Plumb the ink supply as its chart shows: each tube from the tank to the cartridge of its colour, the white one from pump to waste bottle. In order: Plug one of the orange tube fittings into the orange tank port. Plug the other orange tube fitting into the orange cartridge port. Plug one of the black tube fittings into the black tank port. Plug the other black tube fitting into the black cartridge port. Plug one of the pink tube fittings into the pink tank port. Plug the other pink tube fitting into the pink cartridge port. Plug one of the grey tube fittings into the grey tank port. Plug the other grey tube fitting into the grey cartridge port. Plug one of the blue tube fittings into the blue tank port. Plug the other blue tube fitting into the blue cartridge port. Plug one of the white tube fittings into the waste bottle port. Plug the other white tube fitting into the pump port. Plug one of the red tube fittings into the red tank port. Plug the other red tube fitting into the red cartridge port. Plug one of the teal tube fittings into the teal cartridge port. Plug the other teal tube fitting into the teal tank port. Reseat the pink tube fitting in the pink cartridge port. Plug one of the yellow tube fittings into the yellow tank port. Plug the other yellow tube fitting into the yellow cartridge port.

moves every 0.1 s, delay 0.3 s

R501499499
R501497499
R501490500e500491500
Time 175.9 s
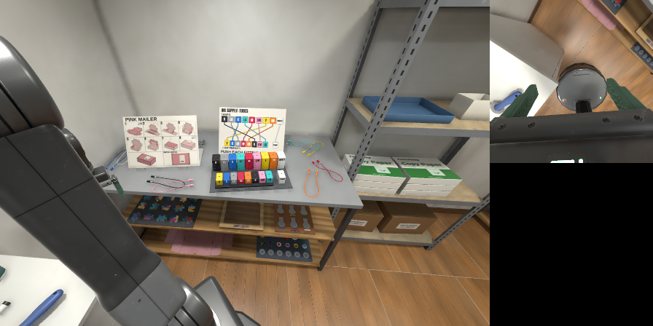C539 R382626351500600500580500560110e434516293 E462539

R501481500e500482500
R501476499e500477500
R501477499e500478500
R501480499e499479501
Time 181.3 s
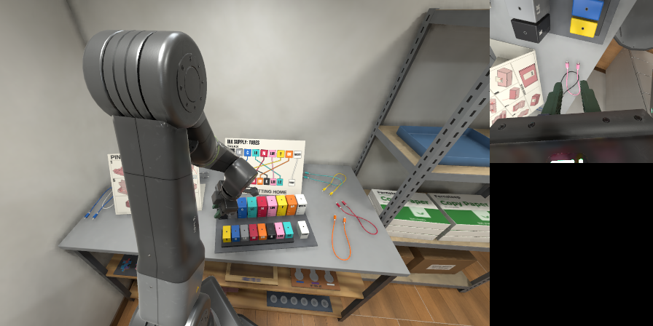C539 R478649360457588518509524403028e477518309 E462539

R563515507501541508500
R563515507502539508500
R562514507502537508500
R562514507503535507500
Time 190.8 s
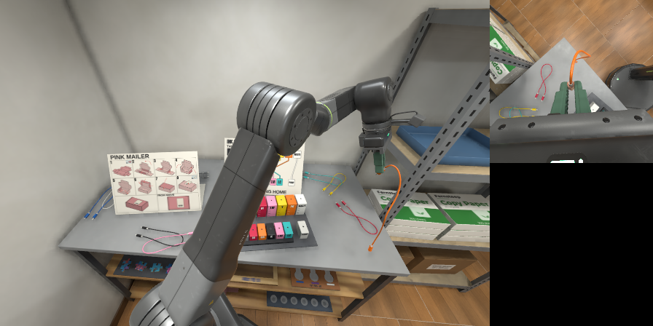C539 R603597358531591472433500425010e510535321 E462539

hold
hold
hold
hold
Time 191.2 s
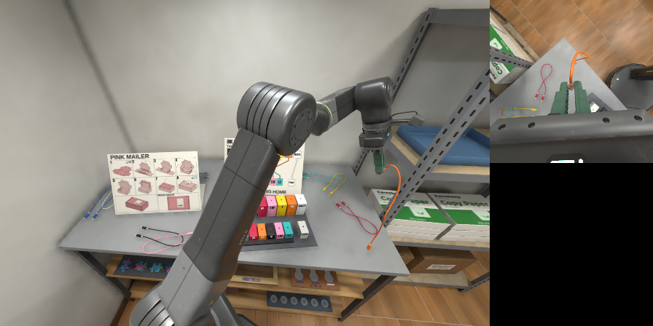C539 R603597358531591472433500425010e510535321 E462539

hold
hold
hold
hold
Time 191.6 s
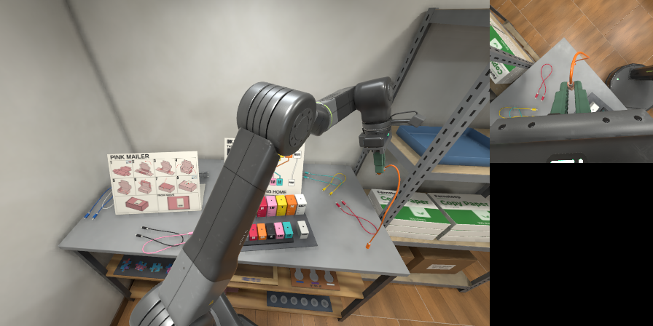C539 R603597358531591472433500425010e510535321 E462539

hold
hold
hold
hold
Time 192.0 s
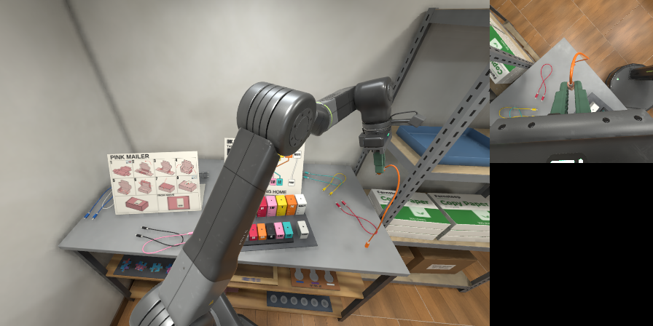C539 R603597358531591472433500425010e510535321 E462539

hold
hold
hold
hold
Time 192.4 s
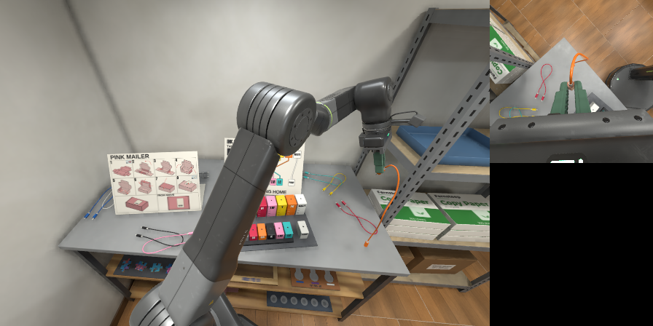C539 R603597358531591472433500425010e510535321 E462539

hold
hold
hold
hold
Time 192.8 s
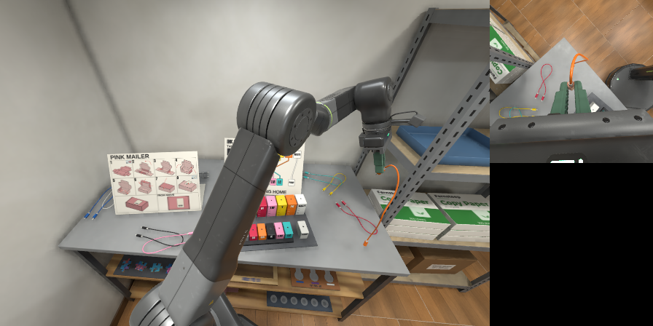C539 R603597358531591472433500425010e510535321 E462539

hold
hold
hold
hold
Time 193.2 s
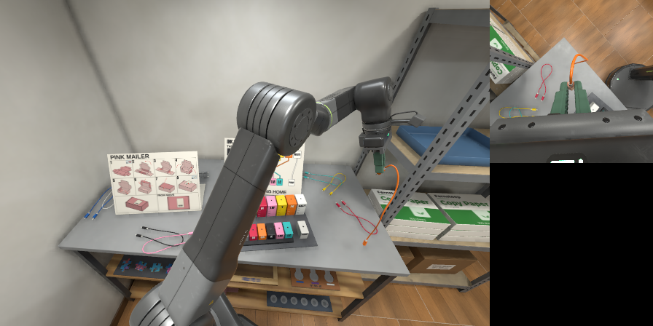C539 R603597358531591472433500425010e510535321 E462539

hold
hold
hold
hold
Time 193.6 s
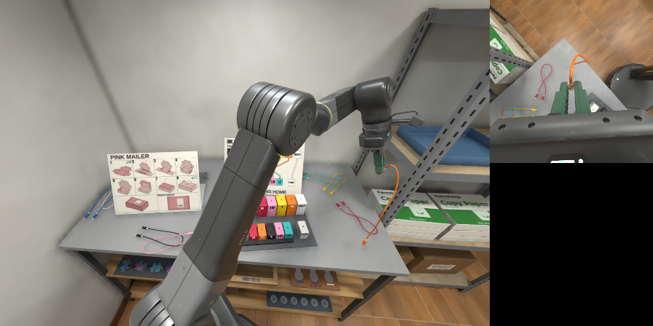C539 R603597358531591472433500425010e510535321 E462539

hold
hold
hold
hold
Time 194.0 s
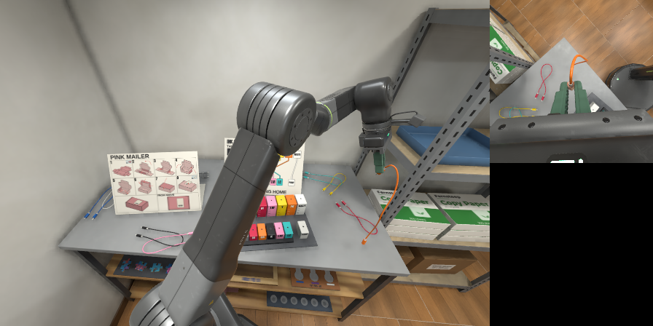C539 R603597358531591472433500425010e510535321 E462539

hold
R495503502
R492509505
R488520508
R484531511499500500500
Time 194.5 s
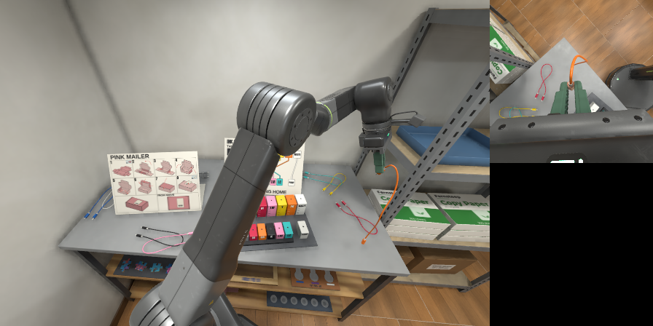C539 R603597358531591472433500425010e510535321 E462539

R478540515496498500500
R471544519494497501500
R462541525493496499500
R456535528494494497500
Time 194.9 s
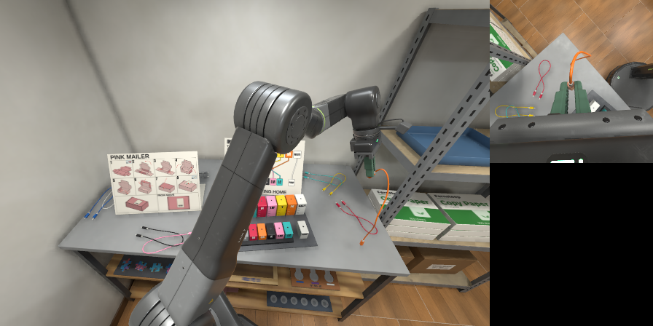C539 R599605362531591472433500425010e509535323 E462539

R453529530495493495500
R453527530497493493500
R452528531498492493500
R452528531499491493500
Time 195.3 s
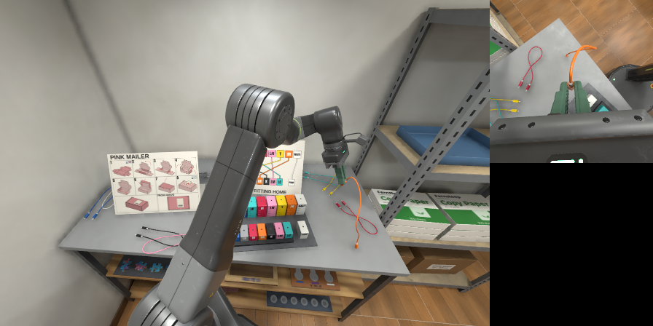C539 R582624373536587465439493421010e501538334 E462539

R453528531499491493500
R454529530500491494500
R456533528500491495500
R462536524500492496500
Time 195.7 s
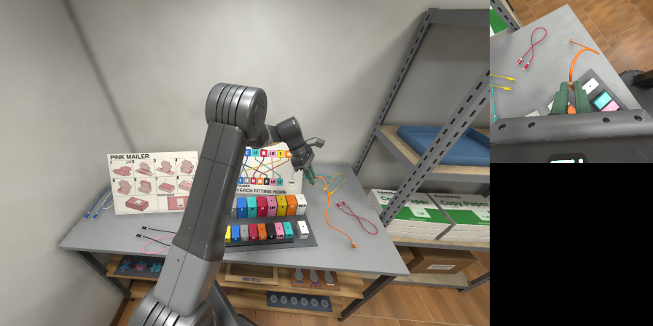C539 R565635385547581466447496415010e493540340 E462539

R481536512499496497500
R501532500499500499500
R513521493499502500500
R513508492
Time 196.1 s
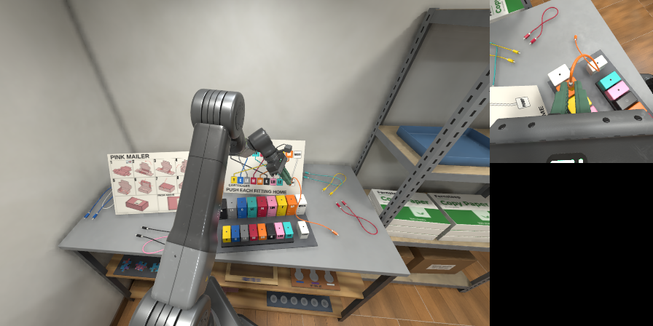C539 R547649398558577472458499409010e483546350 E462539

R507501494
hold
hold
hold
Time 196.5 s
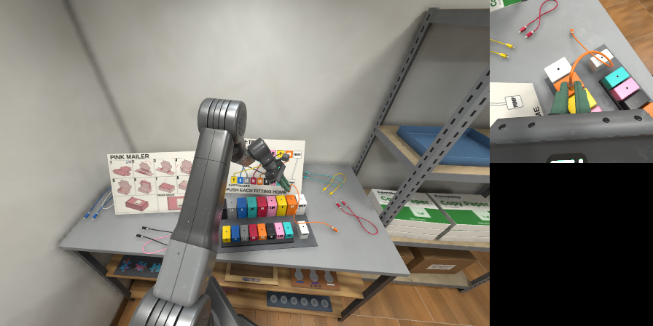C539 R550659397558576471457498410010e486552354 E462539

R500499499
hold
R501499498
hold
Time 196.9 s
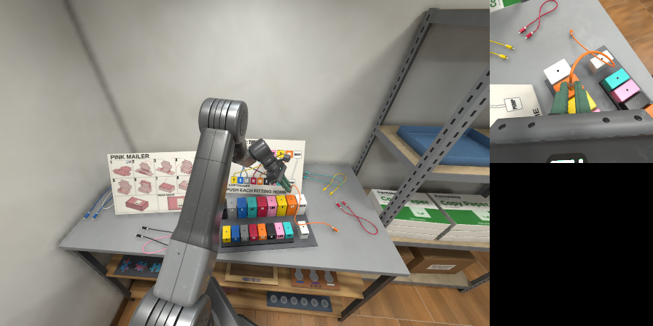C539 R550659397558576471457498410010e486552354 E462539

hold
R500499499
hold
hold
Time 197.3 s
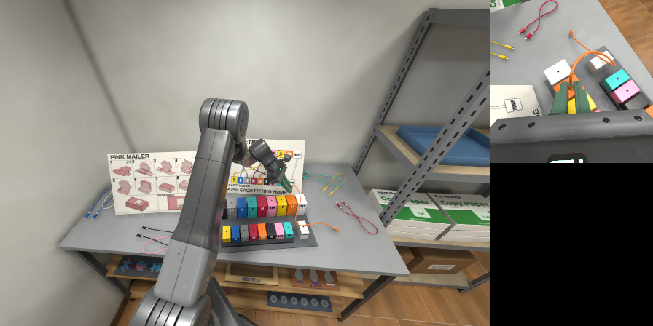C539 R551659397558576471457498410010e486552354 E462539

hold
hold
hold
R501503499500500499500
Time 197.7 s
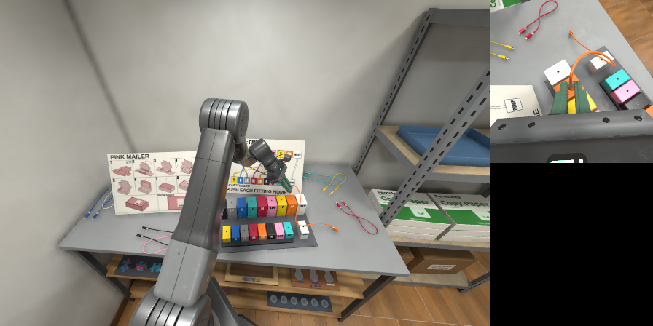C539 R551659397558576471457498410010e486552354 E462539

R503508500
R506515500500500498500
R507519500500500497500
R506517500500500497500
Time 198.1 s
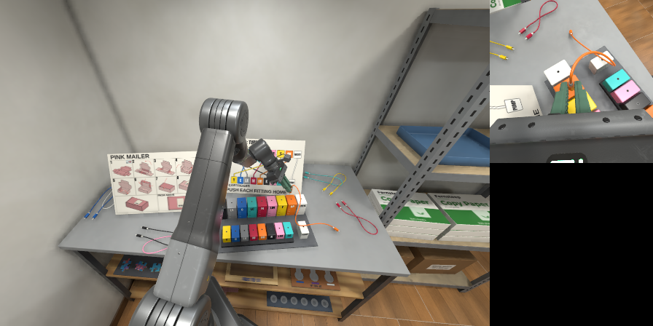C539 R551660397559575470457498410010e487553355 E462539

R504511500500500498500
hold
hold
R500499499
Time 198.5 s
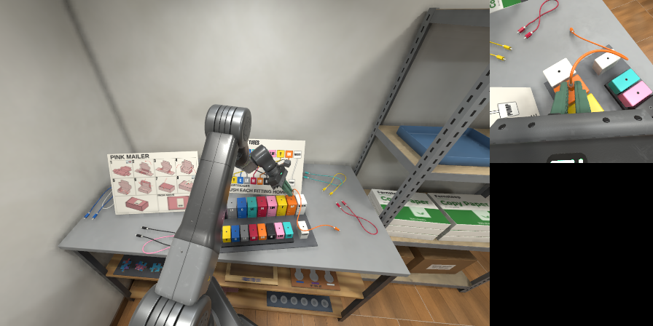C539 R554667397561573470457499410010e489559358 E462539

hold
hold
hold
R499501499
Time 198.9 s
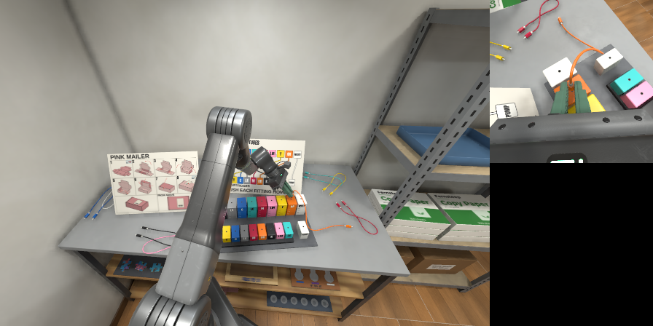C539 R554668397562573470457499410010e489559359 E462539

R499504499
R500506499
R500507499
R500508499
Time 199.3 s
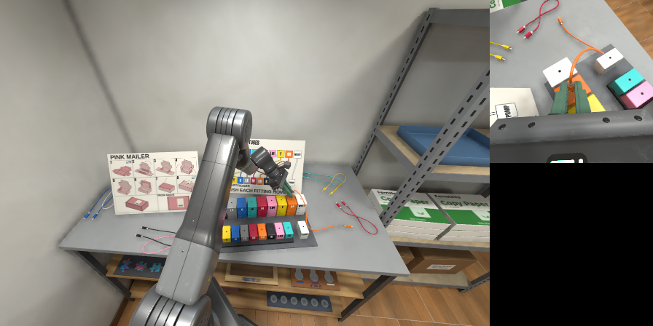C539 R554668397562573470457499410010e489559359 E462539

R500511499500500500500
R500511499
R500510499
hold
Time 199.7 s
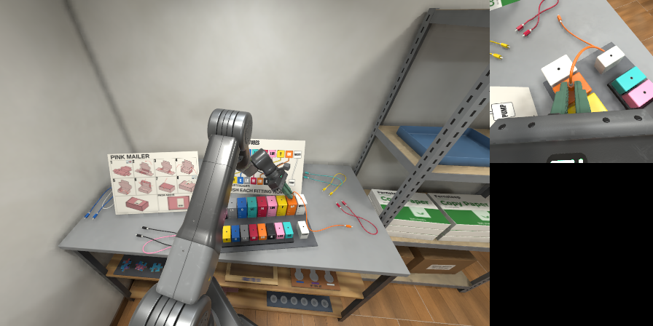C539 R554671397562572470457499410010e490561360 E462539

hold
R500502499
R500499499
R500498499
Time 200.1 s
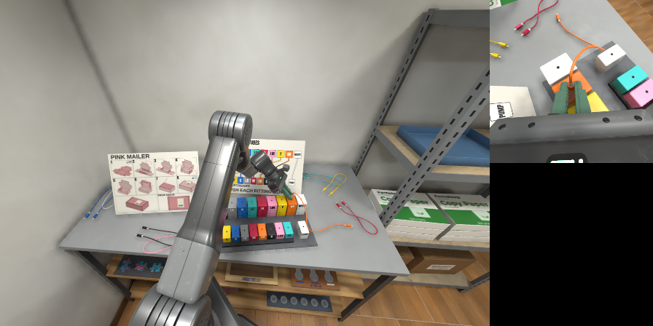C539 R554672398562572469457499410010e490563361 E462539

hold
hold
R500498499
hold
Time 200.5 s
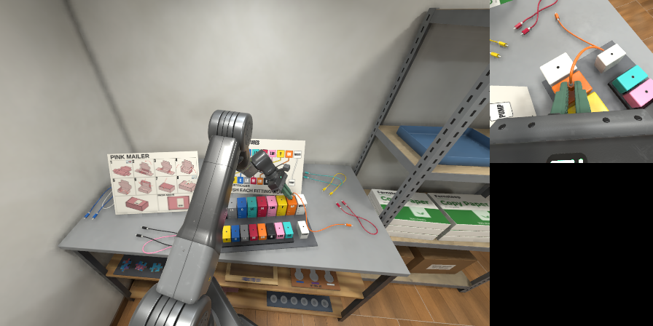C539 R554672397562573469457499410010e490562360 E462539

hold
hold
hold
hold
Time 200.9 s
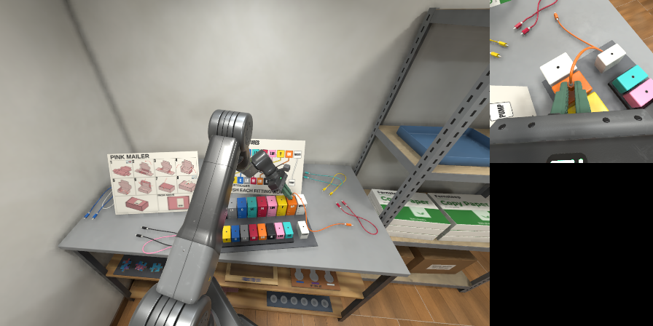C539 R554672397562573469457499410010e490562360 E462539

hold
hold
hold
hold
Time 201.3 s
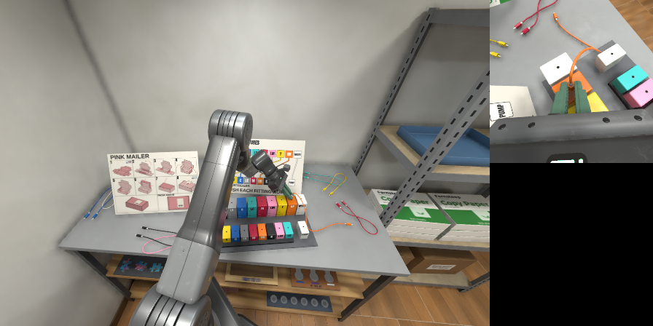C539 R554672397561573469457499410010e490562360 E462539

R500498499500500499511
hold
hold
hold
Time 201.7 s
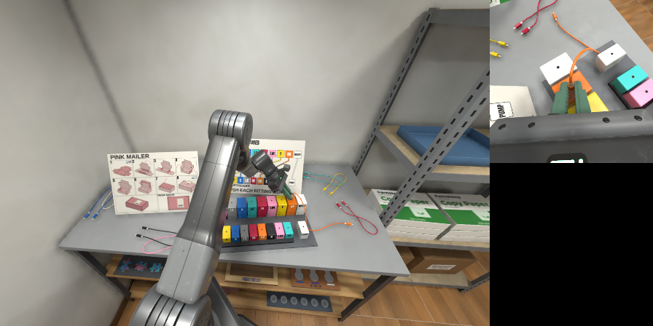C539 R554672397561573469457499410010e490562360 E462539

hold
hold
R498497499
R495492501
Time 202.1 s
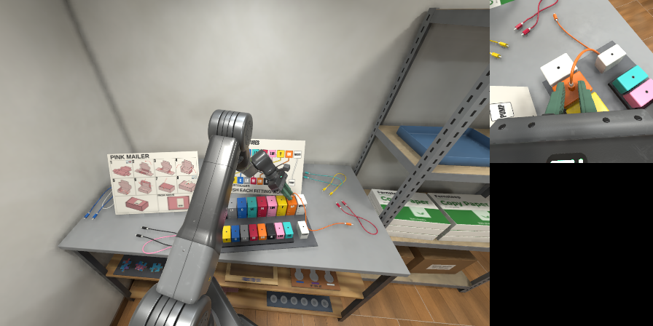C539 R554672397562572469457499410021e490562360 E462539

R491483499498497501507
R487473493494491503500
R489468479486482506500
R495470462477472509500
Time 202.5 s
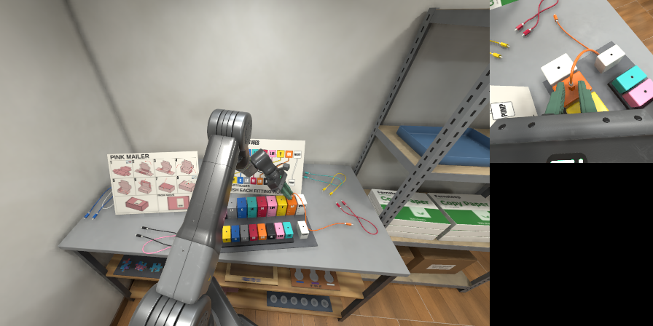C539 R553670398562572469457499410021e489561360 E462539

R507475453470466512500
R520481454468464514500
R531488461467464514500
R538492469467464513500
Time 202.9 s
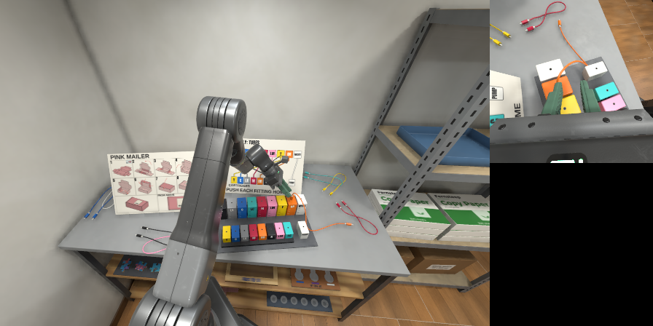C539 R549659390563572471482478404028e485549351 E462539

R541495476468464513500
R543498481469463513500
R544500485468462512500
R544504488468462512500
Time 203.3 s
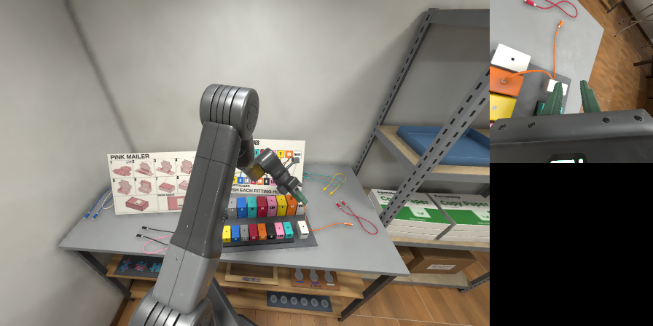C539 R563653372564571472544436437028e495540340 E462539

R542509494468462511500
R541514499469461510500
R537520506469461510500
R533526513469461509500
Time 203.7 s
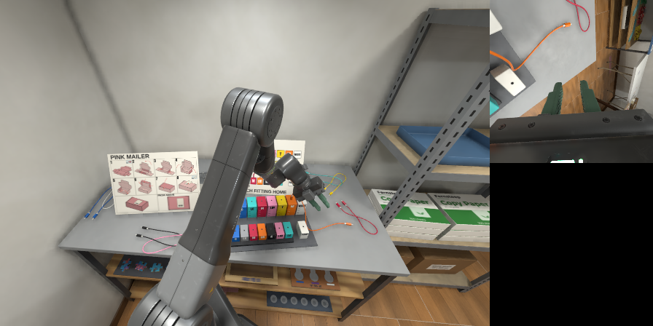C539 R580653366565571474573432494028e504542337 E462539

R528532520470461508500
R525536524470461507500
R522538524473464506500
R520537520478471504500
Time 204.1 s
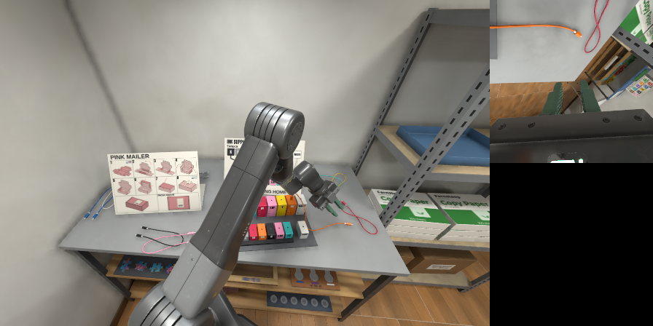C539 R596662368567571479566457562028e515551339 E462539

R515530514486481502500
R509521507493491501500
R504512501
R500505499500499500500
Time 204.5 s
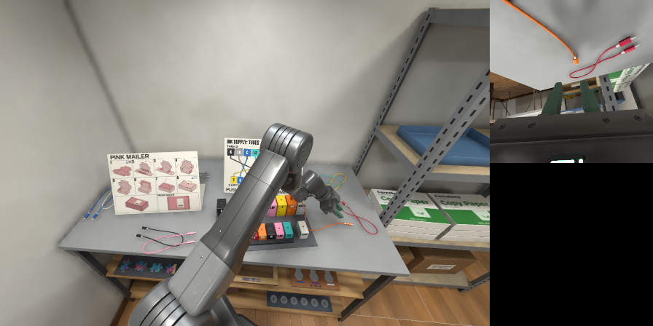C539 R606678377569571485527494596028e524567344 E462539

R499500500
hold
hold
hold
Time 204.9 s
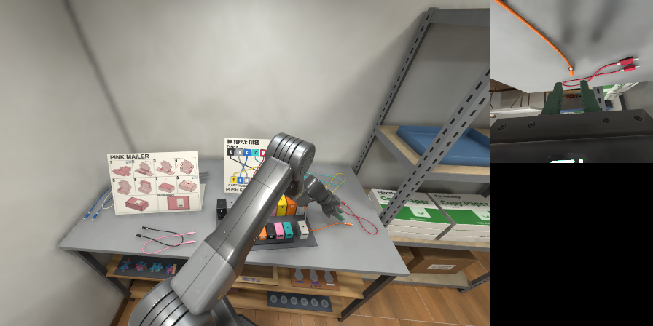C539 R609684379569571486519501598028e527573346 E462539

hold
R498499500
hold
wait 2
R502503499
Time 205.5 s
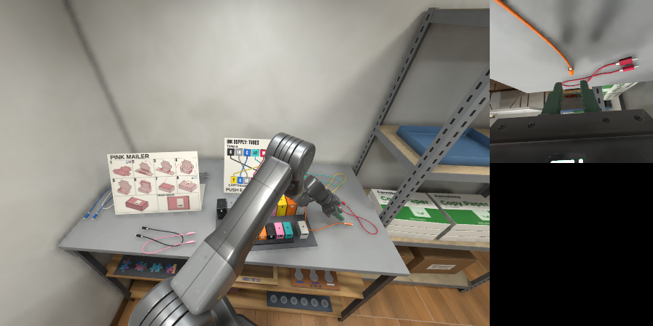C539 R609684379569571487519500598028e527573346 E462539

R506507498
R512513496
R517517496
R519521495
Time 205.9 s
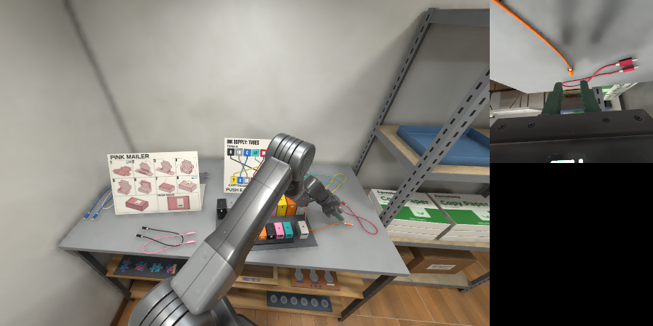C539 R610685379569571486519500598028e528574346 E462539

R518520496
R514515497
R508508498
R503503499
